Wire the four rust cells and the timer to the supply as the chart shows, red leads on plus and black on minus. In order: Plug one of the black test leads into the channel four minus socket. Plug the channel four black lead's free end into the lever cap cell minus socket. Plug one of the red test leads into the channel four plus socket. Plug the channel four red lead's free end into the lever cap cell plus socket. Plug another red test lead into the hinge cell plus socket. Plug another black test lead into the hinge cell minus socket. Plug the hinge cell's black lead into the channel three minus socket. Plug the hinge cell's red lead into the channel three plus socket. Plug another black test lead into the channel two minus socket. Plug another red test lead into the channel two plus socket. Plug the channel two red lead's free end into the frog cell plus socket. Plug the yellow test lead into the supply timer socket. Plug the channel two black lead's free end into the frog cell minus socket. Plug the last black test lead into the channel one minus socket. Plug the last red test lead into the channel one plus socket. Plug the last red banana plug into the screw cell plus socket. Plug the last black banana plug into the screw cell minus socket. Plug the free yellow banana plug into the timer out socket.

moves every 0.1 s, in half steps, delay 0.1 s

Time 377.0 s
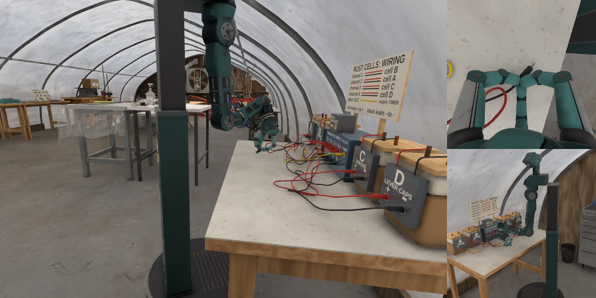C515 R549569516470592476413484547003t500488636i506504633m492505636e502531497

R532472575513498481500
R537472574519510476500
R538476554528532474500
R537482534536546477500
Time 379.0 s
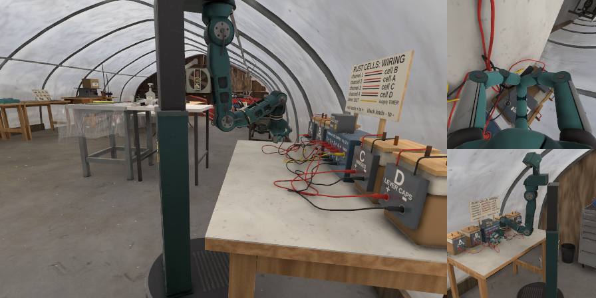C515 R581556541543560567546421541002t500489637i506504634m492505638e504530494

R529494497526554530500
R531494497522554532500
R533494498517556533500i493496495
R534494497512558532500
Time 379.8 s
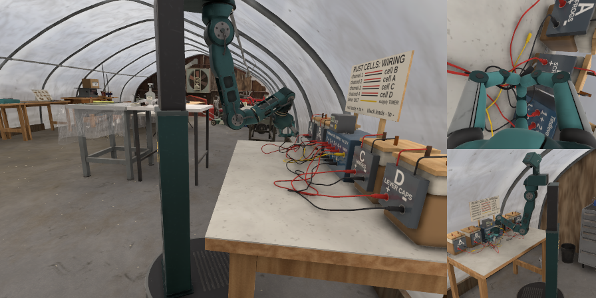C515 R596554539561572532578448466001t500489637i506503634m492505638e515529497

R537496497497566503500
R535502494498566494500
R532514494496566493500i495497497
R527526495496566493500i494497496m512493491
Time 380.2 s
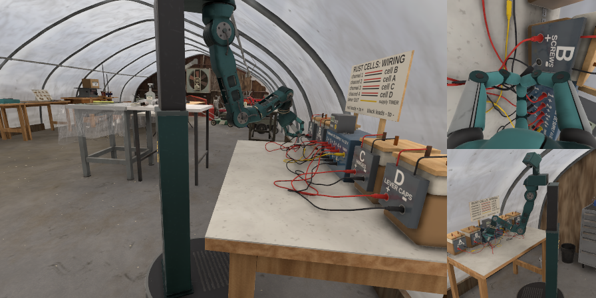C515 R604554537567574497554448434001t500489637i506503634m492505638e519527502

R523536496495564494500t500509494i493496495m513492490
R526540494496550495500t500509493m514492489
R535540494497526497500
R533530493499510498500i492496494
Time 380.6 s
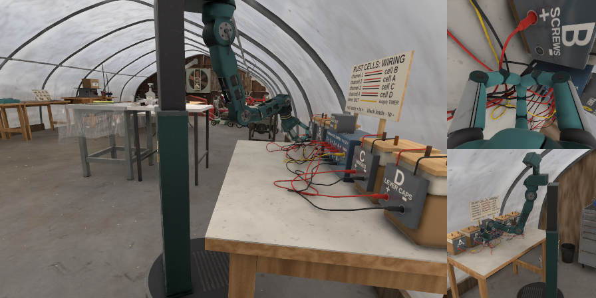C515 R610562535562571467521444420001t500489637i506503634m492505638e522526507

R523512493
R513502497t500508494i494496495m512493490
Rt500507495i495497497m511494492
R503500500
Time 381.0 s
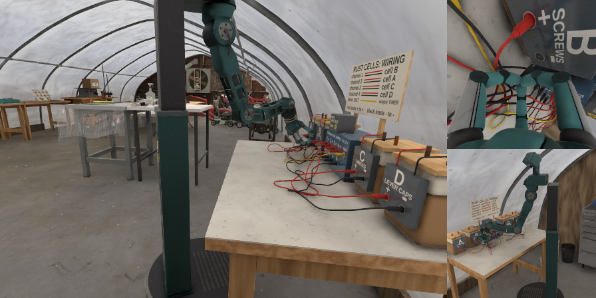C515 R615565534561571465519444419001t500489637i506503634m492505638e526524509

hold
hold
hold
R508502501
R517502499
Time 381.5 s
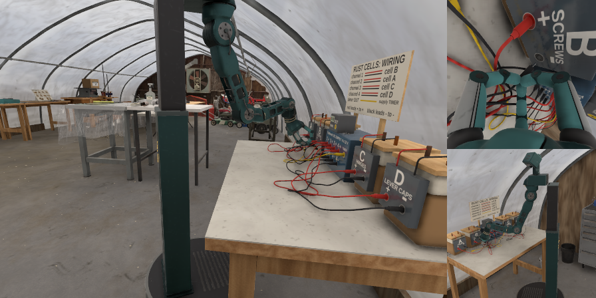C515 R615565534562571465519444419001t500489637i506503634m492505638e526524509

R517502499
R514502498
R514496498
R512494498
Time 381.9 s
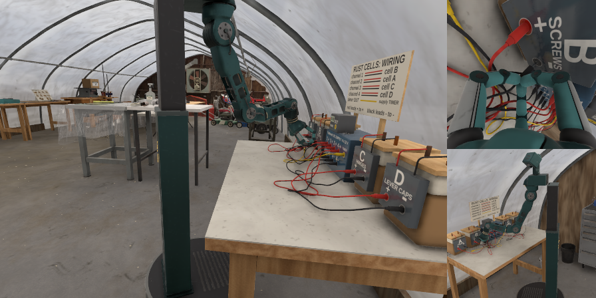C515 R618565534562571465519444419001t500489637i506503634m492505638e528523509

R513494500i495497496m511493491
R517494499t500508494i494496495m512493490
R521496497t500509493i493496494m514492489
R520498496i492496494
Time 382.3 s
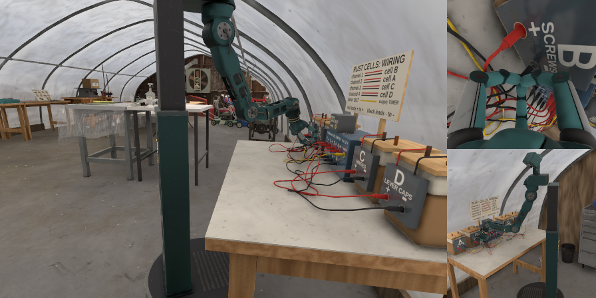C515 R620564534561571465519444419001t500489637i506503634m492505638e530522510

R523496496
R529496497
R533498496
R536498493
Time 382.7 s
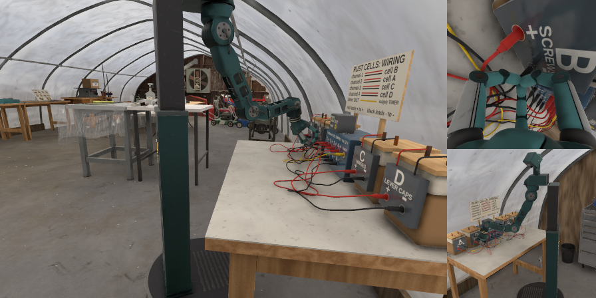C515 R621564534561572465520444419001t500489637i505503634m492505638e532521510

R530498495
hold
R520498496
R513498497
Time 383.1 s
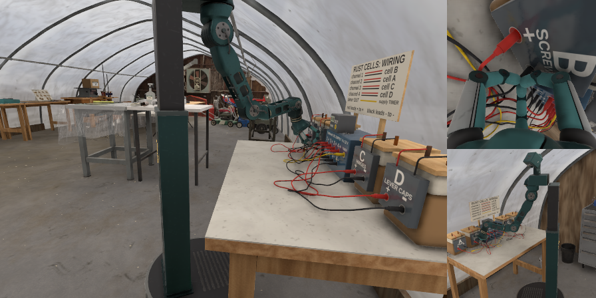C515 R623564534560572465520444419002t500489637i505503633m491505638e533520510

R504500499
R497500500
R496500498
hold
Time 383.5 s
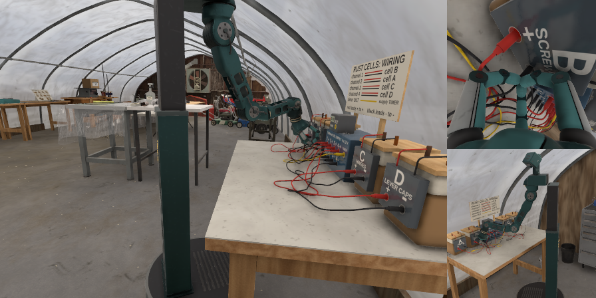C515 R622564534562571465519444419001t500489637i505503634m492505638e532521510

Rt500507495i496498497m511493491
R498500501
hold
R499500498t500503497i500500499m506496494
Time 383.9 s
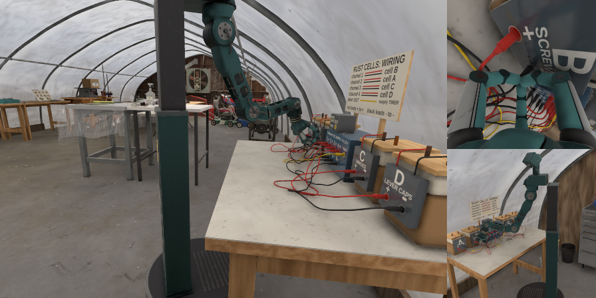C515 R622564534562571465519444419001t500489637i506503634m492505639e531521510

Rt500496498i507504501m497502496
Rt500491500i512507502m491505498
Rt500490500m490506499
hold
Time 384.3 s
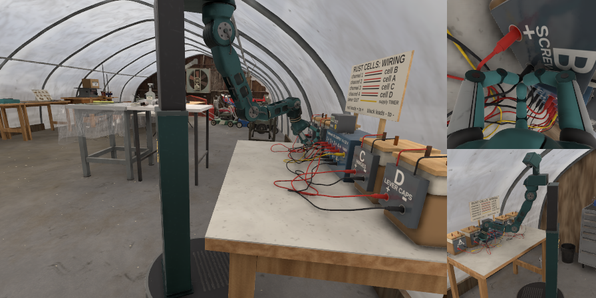C515 R622564533561571465519444419014t500484636i513507635m488507636e531521510

Rt500496500
Rt500498500i502501501
R500496503i502501501
R491482508
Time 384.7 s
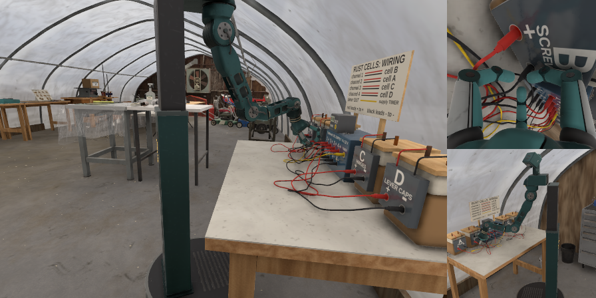C515 R622564533562571465519444419025t500478636i517510636m482511636e531521510

R477466509501500502500i502501501
R453452503507498502500t500501500
R434444490511496504500
R424446463515494505500i500500499
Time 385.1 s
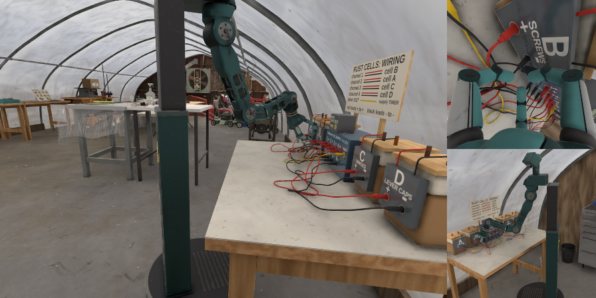C515 R614556535561573469520447418026t500478637i518511637m482511636e528523509

R421454438521492506500
R424482426525490508500i499500500
R425512422525490510500
R428538425523490509500
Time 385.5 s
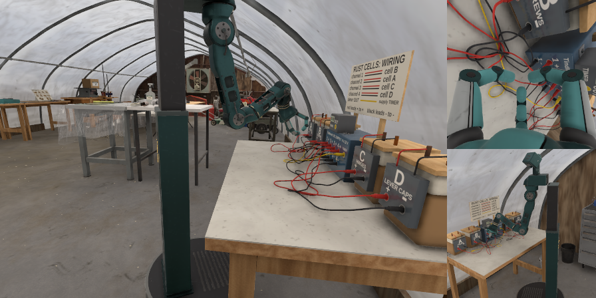C515 R597549522559579486529463412026t500479637i518511636m482511636e515528499

R430556431523490509500
R439562441519492507500
R451564452514494507500
R470558471507498505500
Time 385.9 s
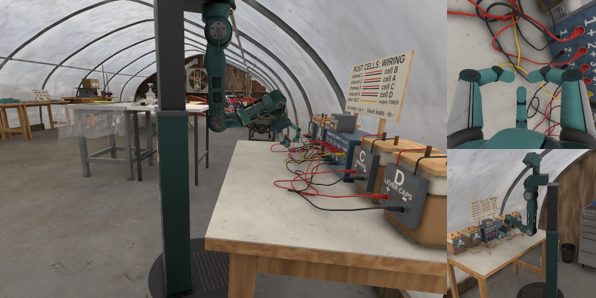C515 R583561508555583504537480409026t500479637i518510637m482511636e497531492

R486548486503500503500
R495530494501500502500
R497514497
hold
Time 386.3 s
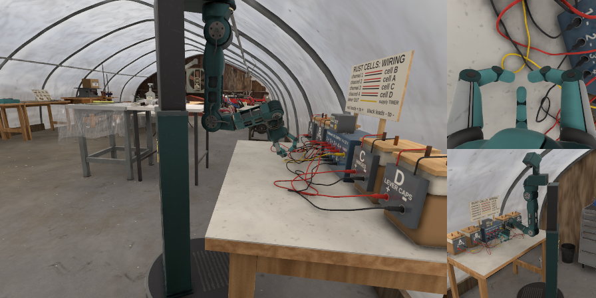C515 R580570505553584507538483409026t500479637i518510637m482511636e491531493

R500500500
hold
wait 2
R503500500
R506500500 B498500500
